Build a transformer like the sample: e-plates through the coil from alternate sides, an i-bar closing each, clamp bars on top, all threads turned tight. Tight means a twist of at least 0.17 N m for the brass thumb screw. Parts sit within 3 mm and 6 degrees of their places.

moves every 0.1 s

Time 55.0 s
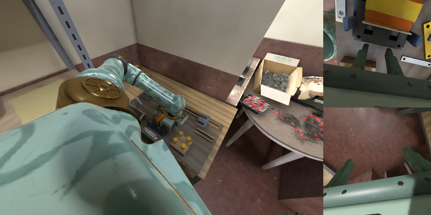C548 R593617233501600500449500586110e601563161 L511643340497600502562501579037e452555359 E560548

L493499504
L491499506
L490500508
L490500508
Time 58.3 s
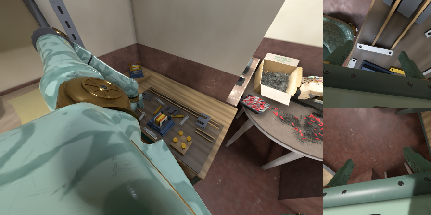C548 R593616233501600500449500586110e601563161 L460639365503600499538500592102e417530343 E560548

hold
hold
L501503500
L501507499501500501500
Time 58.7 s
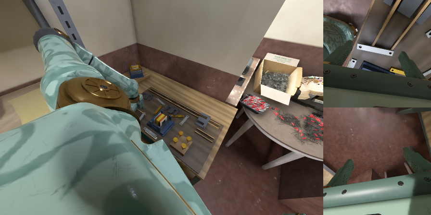C548 R593616233501600500449500586110e601563161 L460640365503600499538500592102e418530344 E560548

L501512499
L501515499501500501500
L500514500
L499509500
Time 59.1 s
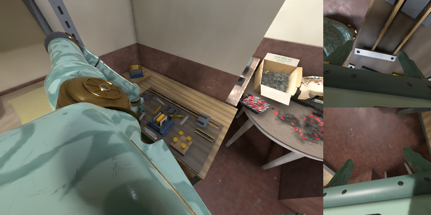C548 R593616233501600500449500586110e601563161 L461646365501600500538499592102e421533346 E560548

L500504500
hold
hold
L500499500500500500460
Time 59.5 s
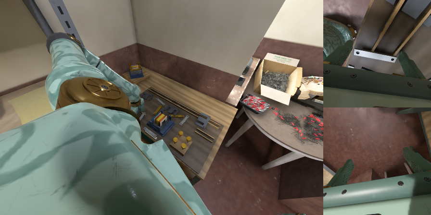C548 R593616233501600500449500586110e601563161 L461647365501600500538499592102e421534347 E560548

L500500500500500500460
L500500500500500500490
L500500499500500500490
L501499499500500500490
L506493499500502500500
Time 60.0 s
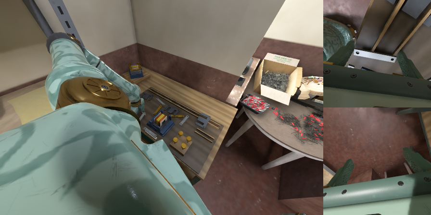C548 R593616233501600500449500586110e601563161 L461647365501600501538499593095e422534347 E560548

L513487499500505500500
L524484499500508499500
L533485498499511499500
L536491497499513500500
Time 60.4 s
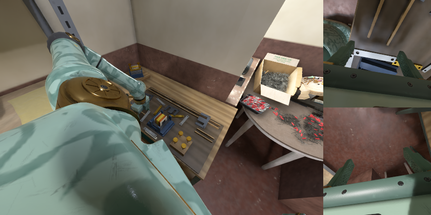C548 R593616233501600500449500586110e601563161 L471641364502600500549499587095e423534348 E560548

L536497497499512499500
L528500498499509499500
L517500499500506499500
L508499499
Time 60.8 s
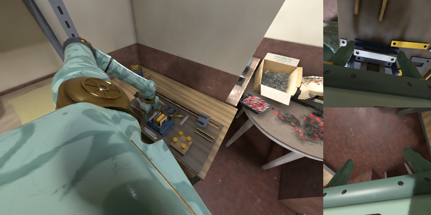C548 R592616233501600500449500586110e601563161 L483640363503600498561500579095e428539351 E560548

L502499499500501500500
hold
hold
L501501499
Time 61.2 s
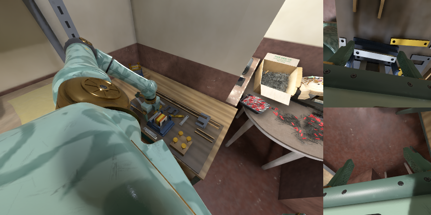C548 R593616233501600500449500586110e601563161 L483640363502600498562500579095e429539352 E560548

L503502498
L504502497
L505501496
L505501495
